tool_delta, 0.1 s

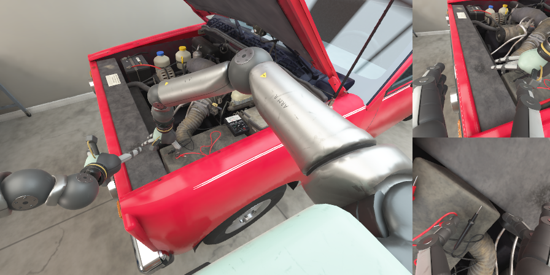R -177 619 478, -12 99 3, -94 -12 32, 80, tips 0 -50 145, 23 103 129, 0 48 146, -23 102 129. L -309 480 361, -13 53 84, 99 0 16, 126, tips 0 76 145, 23 -74 147, 0 -74 147, -23 -74 147. Base. Head -25 48. Camera 1647, 0 74 67, 100 0 0

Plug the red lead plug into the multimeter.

R495499501499500500498t500501500i500500500m500500500r500499500 L500500500t500500500 B500500500
